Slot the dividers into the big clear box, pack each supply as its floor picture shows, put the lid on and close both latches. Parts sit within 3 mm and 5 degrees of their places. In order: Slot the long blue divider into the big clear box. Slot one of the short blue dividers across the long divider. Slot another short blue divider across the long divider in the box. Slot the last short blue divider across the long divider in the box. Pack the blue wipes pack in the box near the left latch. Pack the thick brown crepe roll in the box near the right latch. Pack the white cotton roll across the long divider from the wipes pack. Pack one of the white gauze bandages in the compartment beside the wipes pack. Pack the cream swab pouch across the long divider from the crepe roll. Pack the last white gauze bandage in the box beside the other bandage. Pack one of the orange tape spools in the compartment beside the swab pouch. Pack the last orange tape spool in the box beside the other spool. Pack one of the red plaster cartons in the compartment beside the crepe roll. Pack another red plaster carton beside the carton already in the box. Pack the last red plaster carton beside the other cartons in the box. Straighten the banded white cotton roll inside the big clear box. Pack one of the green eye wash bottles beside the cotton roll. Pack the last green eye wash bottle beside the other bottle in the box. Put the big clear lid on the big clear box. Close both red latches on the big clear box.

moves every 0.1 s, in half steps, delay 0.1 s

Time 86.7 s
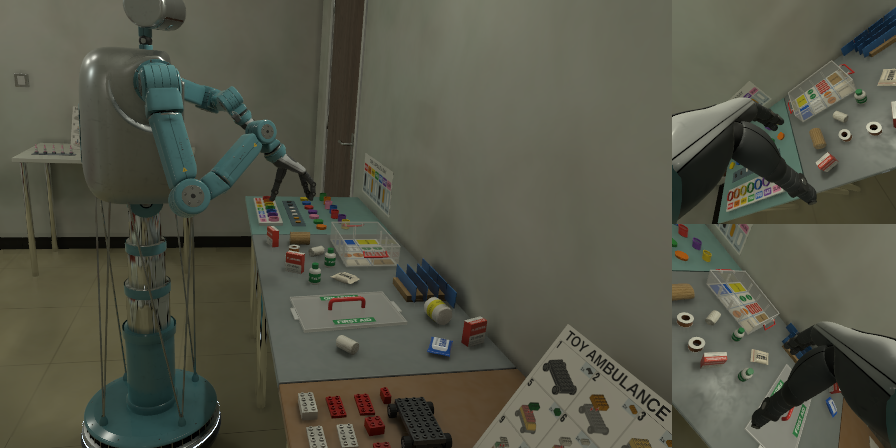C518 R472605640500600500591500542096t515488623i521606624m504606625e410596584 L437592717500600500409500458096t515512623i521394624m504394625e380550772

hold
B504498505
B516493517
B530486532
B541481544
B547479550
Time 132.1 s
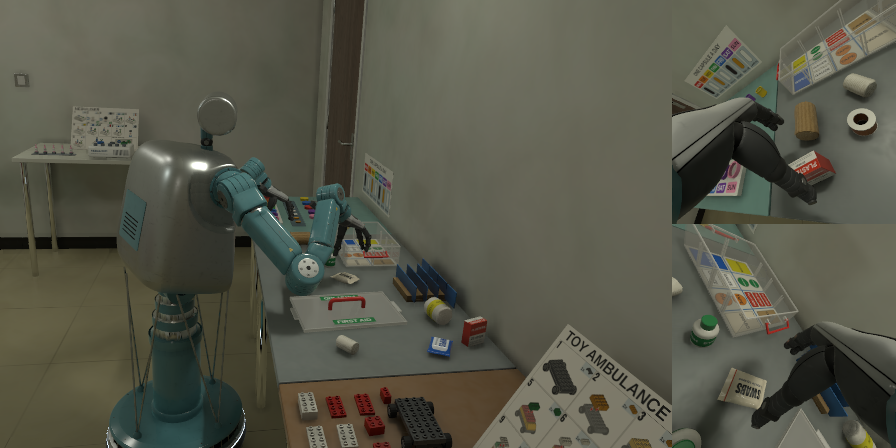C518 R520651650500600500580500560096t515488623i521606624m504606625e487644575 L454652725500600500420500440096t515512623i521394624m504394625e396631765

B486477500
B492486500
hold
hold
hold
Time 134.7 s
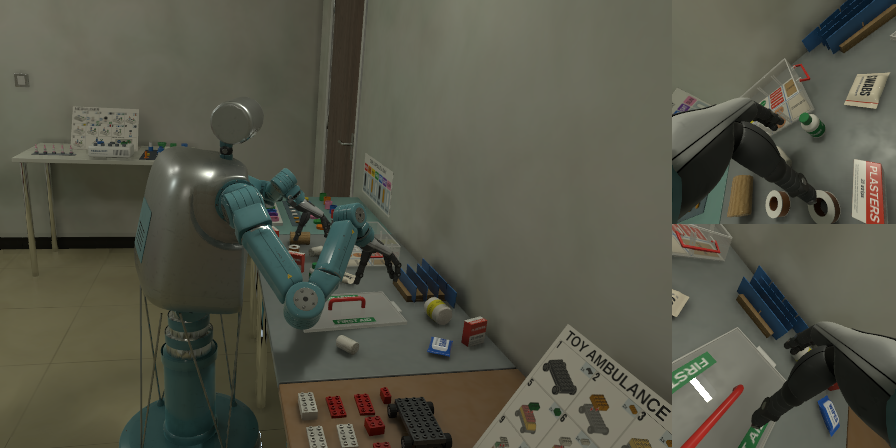C518 R537651601500600500590500543096t515488623i521606624m504606625e490644536 L487653688500600500410500457096t515512623i521394624m504394625e438631739

B486467544
B483460552
B483460552
B486467544
B492479527
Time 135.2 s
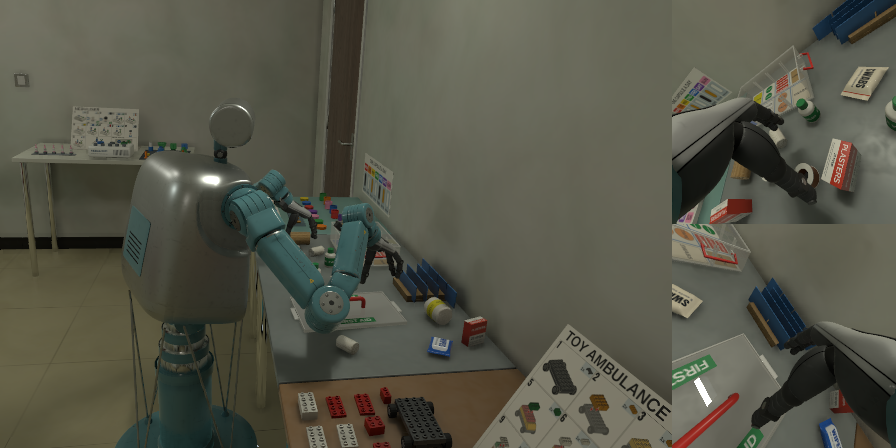C518 R540651604500600500580500560096t515488623i521606624m504606625e506644532 L475652680500600500420500440096t515512623i521394624m504394625e418631724

hold
hold
hold
hold
hold
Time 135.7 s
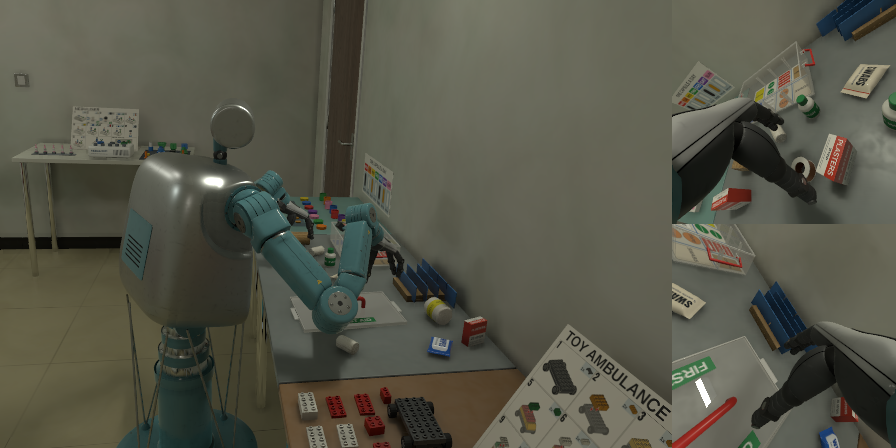C518 R541651605500600500580500560096t515488623i521606624m504606625e507644532 L475652681500600500420500440096t515512623i521394624m504394625e417631722

hold
hold
B497493500
B490481500
B484471500
B484470500
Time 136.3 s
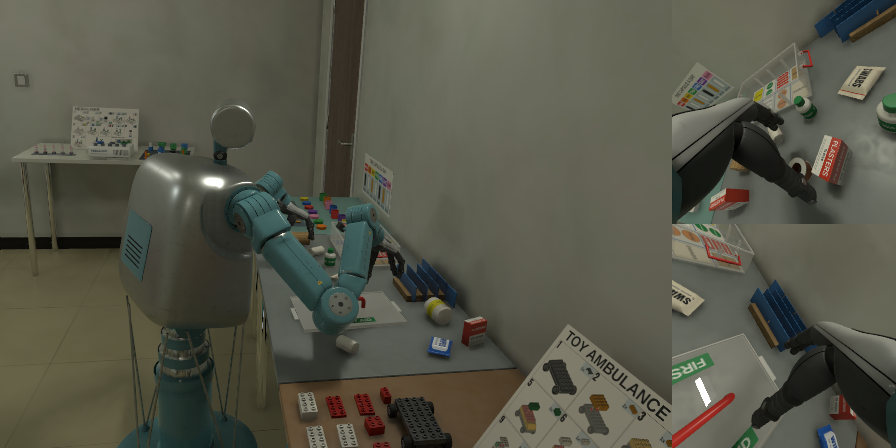C518 R542651600500600500580500560096t515488623i521606624m504606625e509644524 L476653675500600499420500440096t515512623i521394624m504394625e418631714

B489478500
hold
hold
hold
hold
